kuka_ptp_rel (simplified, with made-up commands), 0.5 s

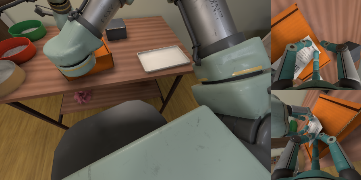R joints 124 6 -114 126 -156 103 95, 516 1 111, 85 -2 -53, -53 2 -85, 0, tips 0 -10 146, 5 2 146, -6 2 146. L joints 106 9 -91 74 -127 106 31, 615 1 103, 34 0 -94, 94 -1 34, 29, tips 0 23 147, 20 -10 146, -20 -10 146. Torso joints 143. Base. Camera 88 -31 385, 50 -24 -83, -44 -90 0

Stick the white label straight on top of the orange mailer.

R: PTP_REL {A1 -0.04, A2 0.02, A3 -0.01, A4 -0.07, A5 0.01, A6 -0.05, A7 -0.05}
R: GRIP(7.6)
R: SET_thumb({thumb_x 0.0, thumb_y -16.8, thumb_z 4.7})
L: PTP_REL {A1 -0.02, A2 -0.03, A3 -0.01, A4 -0.11, A5 0.03, A6 -0.03, A7 -0.07}
L: GRIP(31.9)
L: SET_index({index_x 0.6, index_y -0.9, index_z 0.0})
L: SET_middle({middle_x -0.2, middle_y -1.1, middle_z 0.0})
